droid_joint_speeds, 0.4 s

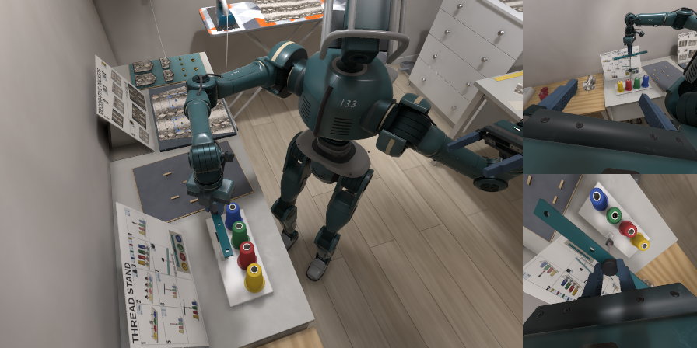R joints 98 15 -85 66 -85 99 -152, 549 -66 340, 0 0 -100, -40 92 0, 25. L joints 139 127 -60 125 -40 94 -32, 172 386 550, 78 -54 -33, -63 -68 -38, 110. Torso joints 496. Base. Camera 830 314 1080, -48 -38 -79, -63 77 1

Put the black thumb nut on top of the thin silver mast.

[0.00, 0.00, -0.01, -0.01, 0.02, -0.01, 0.84, 1.00, 0.00, 0.00, 0.00, 0.00, 0.00, 0.00, 0.00, 0.00, 0.000, 0.000, 0.000, 0.000]
